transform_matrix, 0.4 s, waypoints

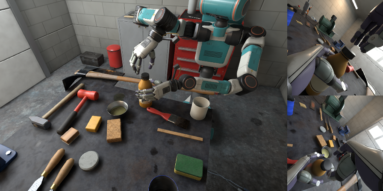R 598 -299 223, -6 -9 -99, 82 -57 0, 56, tips 14 12 122, 21 83 123, 4 83 123, -13 83 120, -28 85 106. L 597 -306 118, -9 -98 -18, -100 9 0, 93, tips 15 10 122, 21 -103 119, 4 -105 123, -13 -105 119, -28 -101 99. Camera 1171 -63 595, -70 -29 -65, -37 93 -2
right matrix: 0.572 0.818 -0.057 0.598 0.814 -0.575 -0.090 -0.299 -0.106 0.005 -0.994 0.223; gripper: 0.056; thumb: 0.014 0.012 0.122; index: 0.021 0.083 0.123; middle: 0.004 0.083 0.123; ring: -0.013 0.083 0.120; little: -0.028 0.085 0.106
left matrix: -0.018 -0.996 -0.093 0.597 -0.183 0.094 -0.979 -0.306 0.983 -0.001 -0.184 0.118; gripper: 0.093; thumb: 0.015 0.010 0.122; index: 0.021 -0.103 0.119; middle: 0.004 -0.105 0.123; ring: -0.013 -0.105 0.119; little: -0.028 -0.101 0.099

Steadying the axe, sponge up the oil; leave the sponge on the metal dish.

right matrix: 0.571 0.819 -0.056 0.600 0.814 -0.574 -0.090 -0.295 -0.107 0.006 -0.994 0.236; gripper: 0.070; thumb: 0.015 0.004 0.122; index: 0.021 0.092 0.122; middle: 0.004 0.092 0.123; ring: -0.013 0.092 0.120; little: -0.028 0.092 0.103
left matrix: -0.023 -0.998 -0.061 0.601 -0.380 0.065 -0.923 -0.251 0.925 0.002 -0.380 0.155; thumb: 0.015 0.009 0.122; index: 0.021 -0.102 0.119; middle: 0.004 -0.104 0.123; ring: -0.013 -0.103 0.119
